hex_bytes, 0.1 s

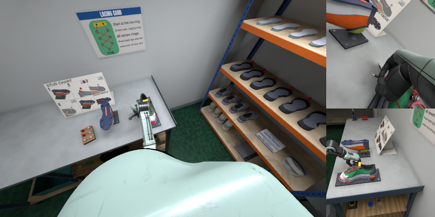R -217 779 499, 0 100 1, -59 -1 81, 0, tips 22 47 128, 25 64 130, 8 52 84, -13 49 74. Base. Camera 822, 0 81 59, 100 0 0

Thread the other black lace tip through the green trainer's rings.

7E97FC6E47A57D8814FFF800800800800800800800800800800800800800800800
